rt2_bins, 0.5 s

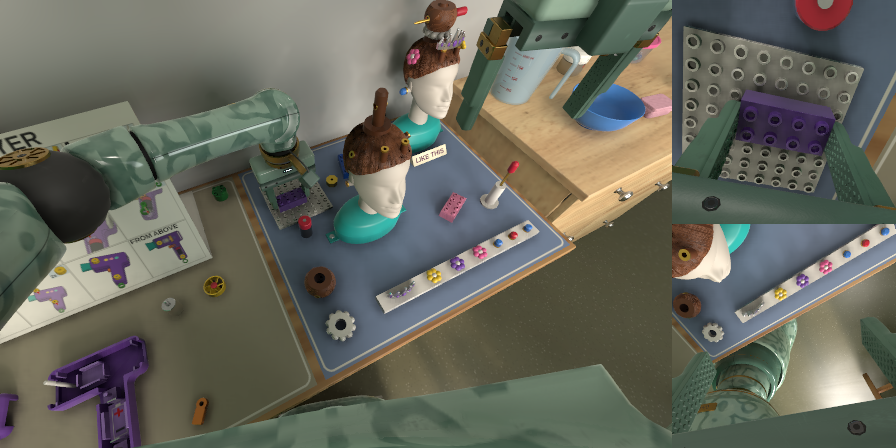R 389 -240 352, 0 -1 -100, 0 -100 1, 110. L 565 28 34, 1 0 -100, -32 95 0, 63. Base. Head -9 57. Camera 157 -11 546, 53 -8 -84, -15 -99 0

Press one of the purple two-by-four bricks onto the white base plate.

0 128 128 128 128 128 128 0 128 128 113 128 128 128 133 128 128 128 128 128
